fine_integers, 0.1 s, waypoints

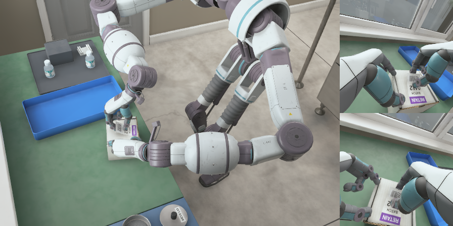R 665 169 126, -3 19 -98, 85 -51 -13, 5, tips 22 41 153, 24 77 154, 9 55 84. L 680 241 123, -26 -70 -66, -95 31 4, 39, tips 21 -18 153, 21 -100 155, 9 -54 92. Base. Camera 1002 1073 1234, -36 -58 -73, -87 48 5
66507,16874,12597,-25795,-14376,-948,521,2184,4058,15281,2411,7700,15379,859,5538,8435,68029,24130,12343,14065,-19078,5924,3873,2090,-1800,15339,2136,-9984,15480,876,-5442,9243,0,0,0

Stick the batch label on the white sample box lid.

66780,16736,12196,-27069,-15972,-3358,2095,2186,3315,15281,2156,9264,15335,860,5430,9161,67973,24098,11815,14280,-18916,5798,4174,2084,-1807,15340,1937,-10487,15480,877,-5444,9255,-29,22,-1
